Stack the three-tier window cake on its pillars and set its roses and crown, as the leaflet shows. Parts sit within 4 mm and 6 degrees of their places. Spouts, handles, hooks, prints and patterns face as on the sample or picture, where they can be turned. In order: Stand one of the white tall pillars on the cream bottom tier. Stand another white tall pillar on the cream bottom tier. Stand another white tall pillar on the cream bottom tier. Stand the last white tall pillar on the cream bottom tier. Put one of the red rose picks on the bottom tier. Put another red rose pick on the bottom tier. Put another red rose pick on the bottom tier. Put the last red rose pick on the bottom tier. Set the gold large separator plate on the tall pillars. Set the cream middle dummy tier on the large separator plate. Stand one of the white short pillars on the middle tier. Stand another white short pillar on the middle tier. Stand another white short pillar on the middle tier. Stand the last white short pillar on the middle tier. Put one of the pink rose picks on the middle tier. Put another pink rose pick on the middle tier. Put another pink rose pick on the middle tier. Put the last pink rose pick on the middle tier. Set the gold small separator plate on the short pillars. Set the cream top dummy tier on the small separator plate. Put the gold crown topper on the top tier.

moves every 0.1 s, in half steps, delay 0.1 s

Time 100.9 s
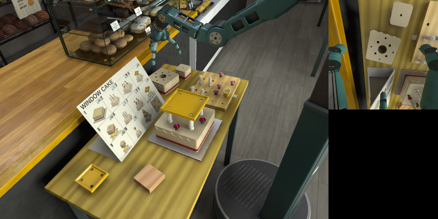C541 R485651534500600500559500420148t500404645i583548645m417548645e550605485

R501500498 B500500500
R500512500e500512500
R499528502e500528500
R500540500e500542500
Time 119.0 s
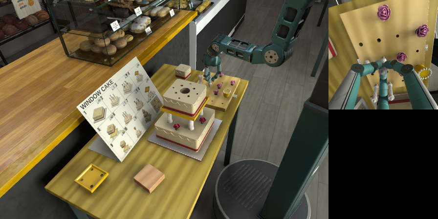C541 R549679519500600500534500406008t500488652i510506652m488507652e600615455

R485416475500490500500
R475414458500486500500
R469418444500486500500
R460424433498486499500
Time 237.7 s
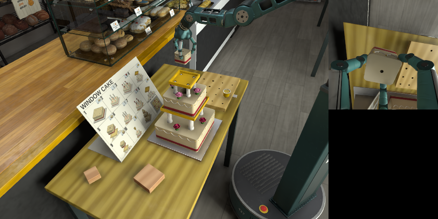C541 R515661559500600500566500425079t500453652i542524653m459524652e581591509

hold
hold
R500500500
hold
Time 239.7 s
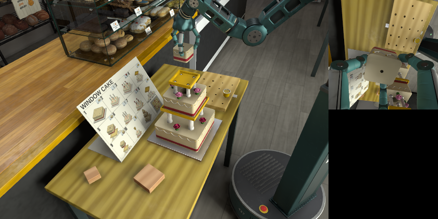C541 R513625496500600500569500428079t500453652i542524653m459524652e581603477

R498454394m518492496
R496456394m518492496
R496458394498498500500m518492496
R496460392m518492497
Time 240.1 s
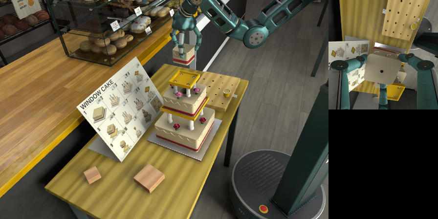C541 R513615474500600500570500429079t500453652i542524653m459524652e577599465

R496462392500498500500m518492497
R496468392500498500500m518492497
R497476396m518492496
R498492411m518492496
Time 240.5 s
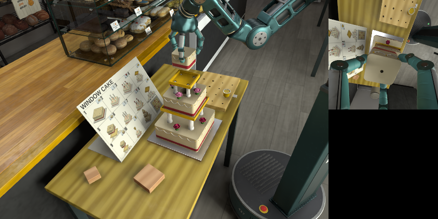C541 R512609449500600500571500430079t500453652i542524653m459524652e574593452

R499508430498498500500m518492496
R500518459m518492497
R500518484m518492497
R499512498m518492497
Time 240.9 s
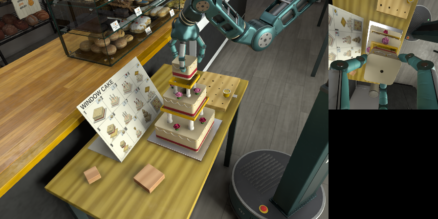C541 R512612441500600500572500430079t500453652i542524653m459524653e575593447

Rm518492496
Rm518492496
Rm518492496
Rm518492497
Rm518492497
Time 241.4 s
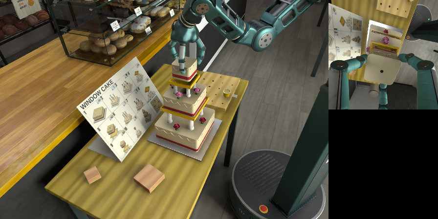C541 R512612441500600499572499430079t500453652i542524653m459524653e575593447

Rm518492497
Rm518492496
R502500500m518492496
R500508500502498500500m518492496
R500516500m518493497
R500518500m518493497
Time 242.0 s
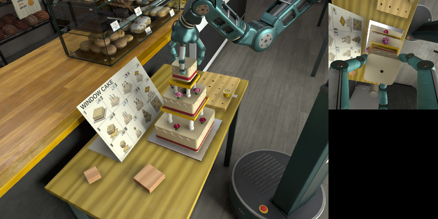C541 R512614441500600500572500431079t500453652i542524653m459524652e575594447

R500518500i482489496m518493497
R500514500i482489496m518493496
R500510500i482489496m518493496
R500506500i482489496m518493496
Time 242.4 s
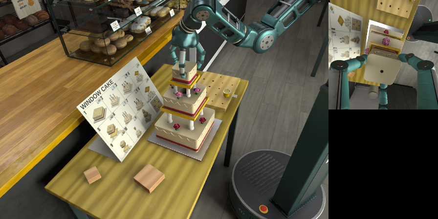C541 R511617441500600500572500431079t500453652i542524653m459524652e577595448

Ri482489496m518493497
Ri482489496m518493497
Ri482489496m518493497
Ri482489496m518493496
Ri482489496m518493496
Ri482489496m518493496
Ri482489496m518493497
Rt500510499i487491498m514495498
Rt500503500i495497500m505498500
Rt500499500i501500500m499500500
Rt500499500
Rt500498500i501501500m499501500
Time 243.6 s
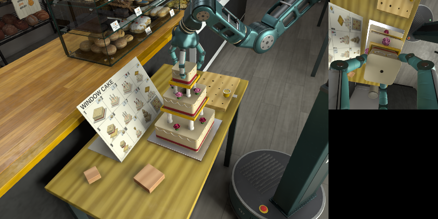C541 R512617441500600500572500431082t500451652i544525653m457525653e577595448

Rt500498500i502501500m498501500
Rt500495500i504502500m496502500
hold
Ri502501500
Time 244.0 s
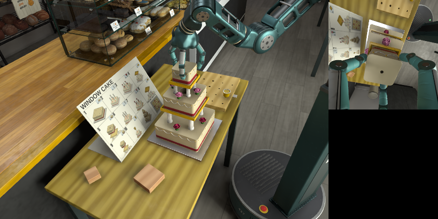C541 R511617441500600500572500431088t500448652i546527653m455526653e577595448

hold
R500494500
R500472500
R501446502500498500500t500503500i498499500m502499500
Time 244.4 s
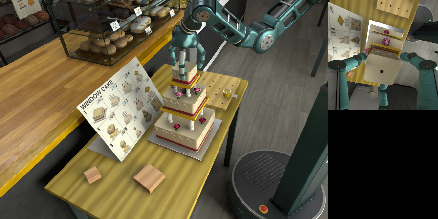C541 R512615441500600500572500431091t500446652i547527653m454527652e576594447

R505436505500486500500t500509500i493496500m507496500
R512442511500474498500t500512500i490494500m510494500
R522462520500466498500t500512500i490494500m510494500
R530482528500464500500t500512500i489494500m510494500
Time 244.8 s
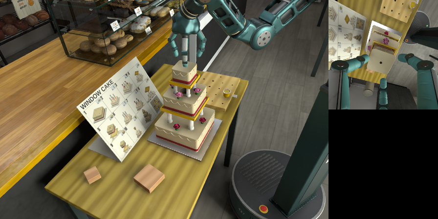C541 R515604444500600500584500446068t500459653i537522653m463521653e573592448

R538504536500464500500t500507500i493496500
R543518542500466500500t500504499i494497499m506497499
R550536548500472500500t500502500i498499500m502499500
R553548552500484500500i498499500m502499500
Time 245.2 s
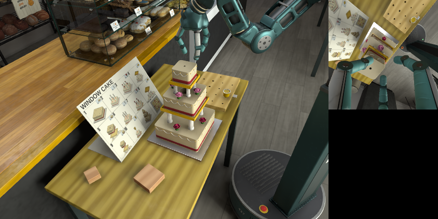C541 R524608453500600500594501466054t500465652i531518652m469518652e580601455

R558560558500500498500t500506499i492496498m507496498
R562568559499510498500t500501500i498499500m502499500
R563572559498514500500t500503499i496498499m504498499
R562576559500514500500t500499501i501501501m499501501
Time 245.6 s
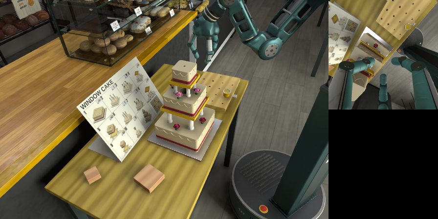C541 R537623466500600500592500460046t500468652i527516652m473516652e594613464

R560576556502512500500
R558578556500512498500
R557580553500512498500
R557582553500514500500
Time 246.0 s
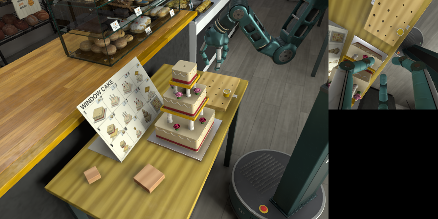C541 R549639477501600500588499452048t500468653i528516652m472516652e614622469

R555582553502516500500
R553586551502516500500
R548588547500516500500
R545592544500518500500
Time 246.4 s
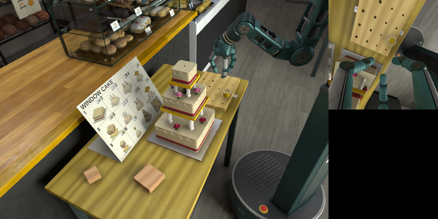C541 R560657488500600499581499442048t500468653i528516652m472516652e633625470

R540596539502518500500
R537598534502516500500
R525592523
R515582514
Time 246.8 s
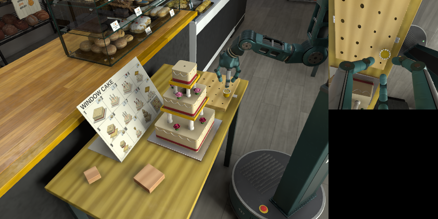C541 R566675493500600500576500435048t500468653i528516652m472516652e643625469

R507574506
R501564502
R500548500
R500532500
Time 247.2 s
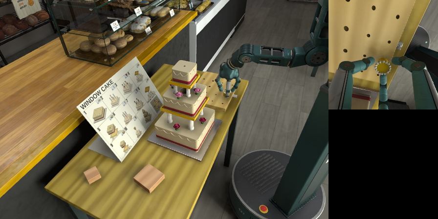C541 R567689494501600500576500435048t500468653i528516652m472516652e644625468

hold
R500504500
hold
hold
hold
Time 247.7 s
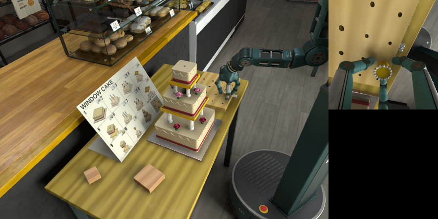C541 R567691494500600500576500435048t500468653i528516652m472516652e644625468

R498500500
R498500500500502500500t500503500i498499500m502499500
R498500500t500506500i496498500m504498500
hold
Rt500505500i496498500m504498500
Rt500505500i496498500m504498500
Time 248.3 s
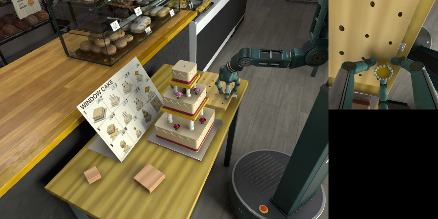C541 R566691494500600500576500434039t500473653i525514652m475514652e644625468

Rt500505500i496498500m504498500
Rt500505500i496498500m504498500
Rt500505500i496498500m504498500
Rt500505500i496498500m504498500
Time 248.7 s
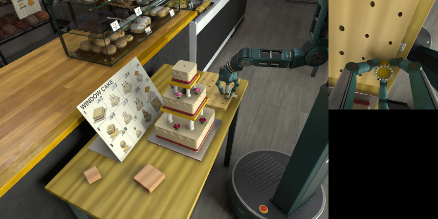C541 R566691494500600500576500434029t500479653i521512653m479512652e644625468

Rt500502499i499499499m501499499
Rt500504497i494497497m505497497
Rt500508496i490494495m509495495
R500496500t500509496i489494495m511494495
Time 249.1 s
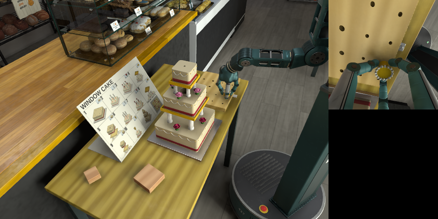C541 R566691494500600500576500434026t500480652i519511652m481511652e644625468

R500474500
R500446500500498500500
R499422498500488500500
R497406497500480500500
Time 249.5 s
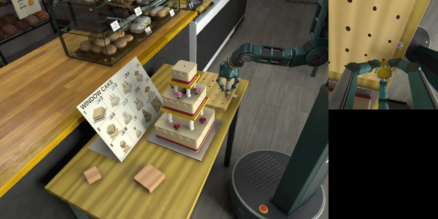C541 R566678494500600500579500439026t500481652i519511652m481511652e644625468

R490396491498476500500
R483392485498476500500
R475394477500482500500
R468398471500488498500
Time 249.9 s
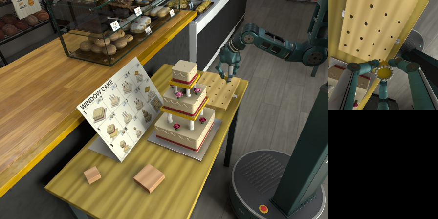C541 R562656490499600500587501451026t500481652i519511652m481511652e639625469

R460404463500492498500
R452408455498492500500
R445416449498492500500
R440422444500490500500
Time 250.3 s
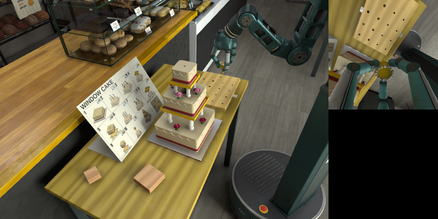C541 R552637481499600500590501456026t500481652i519511652m481511652e621623471

R438428441500486498500
R437428441499484498500
R437428441498484500500
R437430441500482502500
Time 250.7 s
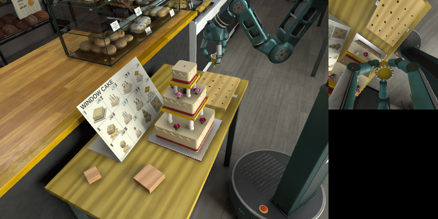C541 R540624470500600500594500465026t500481652i519511652m481511652e600616467

R437432439500482500500
R435432438500482500500
R433434438500488500500
R433436438
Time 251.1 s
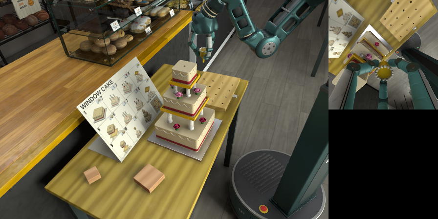C541 R527610457501600501597500477026t500481652i519511652m481511652e583604459

R435442438498510501500
R438452441498520501500
R447468449500524502500
R458486461500522502500
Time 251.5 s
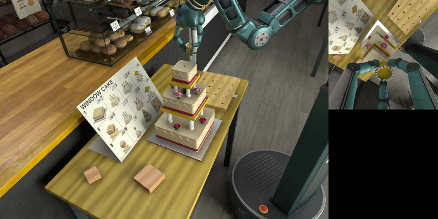C541 R514600444501600500594499466026t500481652i519511652m481511652e572591451

R475504475500518502500
R488514489500514502500
hold
R500504502
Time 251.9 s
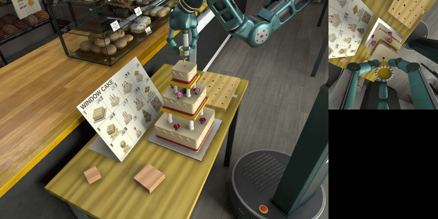C541 R510602441500600500590500457026t500481652i519511652m481511652e572589448

hold
hold
hold
R500510500501500496500
R500518502500500492500
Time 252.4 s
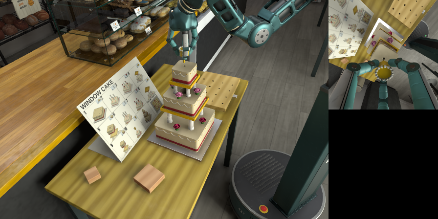C541 R510602441500600500590500457026t500481652i519511652m481511652e572589448

R500520502500500492500
R500518502
R500520500
R500520500
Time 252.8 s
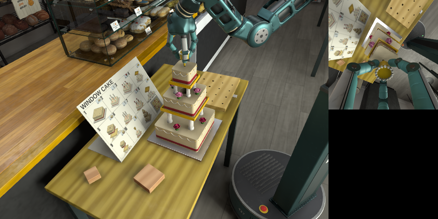C541 R510606441504600500590496457026t500481652i519511652m481511652e572590449

R500520498
R500520500
hold
R500504500
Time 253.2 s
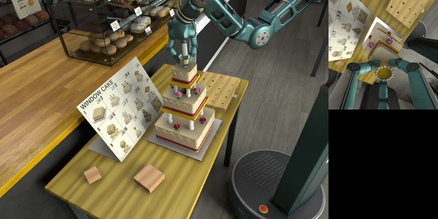C541 R510610441504600500590496457026t500481652i519511652m481511652e573592449

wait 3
Rt500504498i494497497m505497498
Rt500501500i499500500m501500500
Rt500499500i501500500m499500500
Rt500498500i501501500m499501500
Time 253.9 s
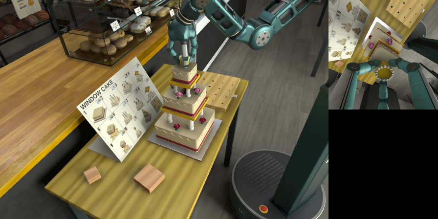C541 R510610441504600500590496457027t500480652i520511652m480511652e573592449

Rt500498500i502501500m498501500
Rt500497500i502501500m498501500
Rt500490500i507504500m493504500
Ri506503500
hold
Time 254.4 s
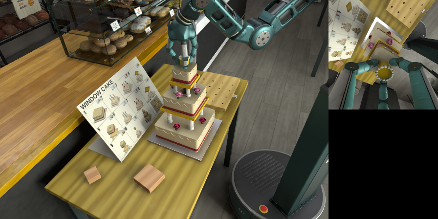C541 R510610441504600500590496457039t500473652i524514652m476514652e573592449

hold
R500492500
R500480500
R500462500
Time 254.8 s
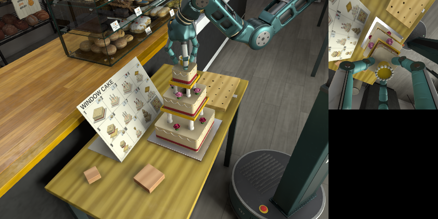C541 R510609441504600500590496457047t500468652i527516652m472516652e573591449

R502448500
R502444509
R502452523
R502464548500500502500
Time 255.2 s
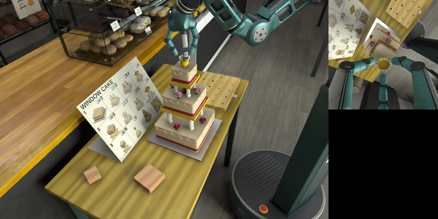C541 R510599442504600500590496457047t500468652i527516652m472516652e569586449

R502474575
R503486594500498502500
R504496600501496502500
R505502594501496502500
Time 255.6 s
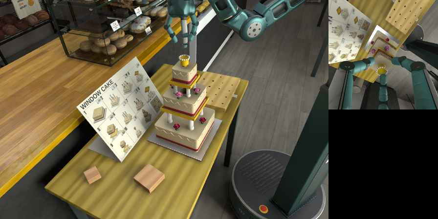C541 R511595461502600500591498458047t500468652i527516652m472516652e567587459

R506502582500502502500
R505502571500506502500
R503502563
R502502550501500502500
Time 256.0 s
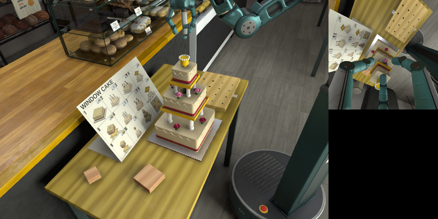C541 R512595476501600500590499456047t500468652i527516652m472516652e568589469

R502500533
R502500517
R500500506
hold
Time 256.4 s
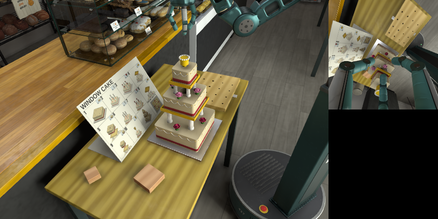C541 R512595481500600500590500457047t500468652i527516652m472516652e568590472

hold
hold
hold
hold
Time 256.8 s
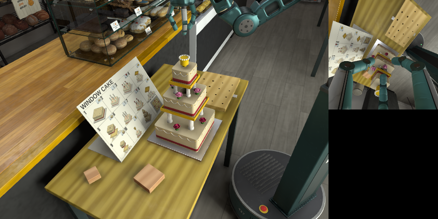C541 R512595481500600500590500457047t500468652i527516652m472516652e568590472

hold
hold
hold
hold
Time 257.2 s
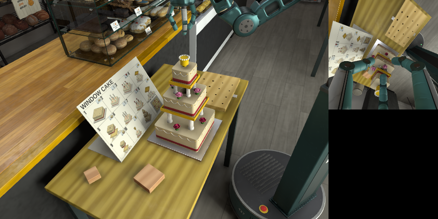C541 R512595481500600500590500457047t500468652i527516652m472516652e568590472

hold
hold
hold
hold
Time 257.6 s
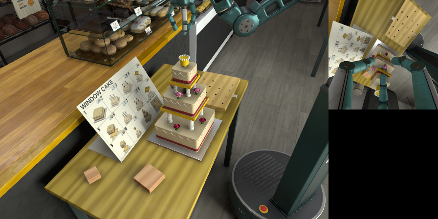C541 R512595481500600500590500457047t500468652i527516652m472516652e568590472

done
